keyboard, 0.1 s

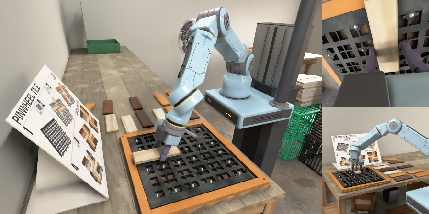R 5 401 485, -31 94 -11, -33 0 95, 52. Base. Camera 1304, 0 44 90, 100 0 0

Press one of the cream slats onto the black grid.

> r1 z8
